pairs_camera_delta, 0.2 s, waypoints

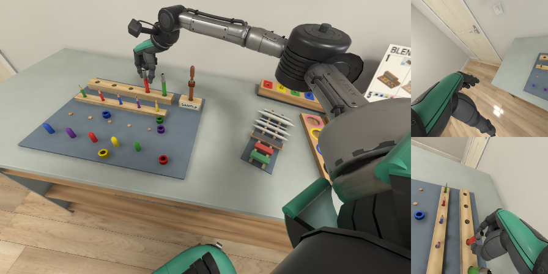R -209 -210 563, -20 72 67, -77 -54 34, 15, tips 15 26 125, 15 68 125, 7 44 74, -10 40 66, -21 39 60. L -439 -159 -40, -12 64 76, 75 56 -35, 96, tips 15 12 123, 21 -106 124, 4 -106 125, -13 -107 122, -28 -104 102. Base. Head -32 39. Camera 1209, 12 -64 -76

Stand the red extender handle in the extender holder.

R: position x=-1 y=+4 z=+5 rotation rx=+0.0 ry=+0.0 rz=+0.1 grip=+1 thumb thumb_x=+0 thumb_y=+0 thumb_z=+0 index index_x=+0 index_y=+0 index_z=+0 middle middle_x=+0 middle_y=+0 middle_z=+0 ring ring_x=+0 ring_y=+0 ring_z=+0 little little_x=+0 little_y=+0 little_z=+0 | L: position x=+0 y=+0 z=+0 | base forward=+0 left=+0 turn_left=+0.0 | head pan=+0.0 tilt=-0.1
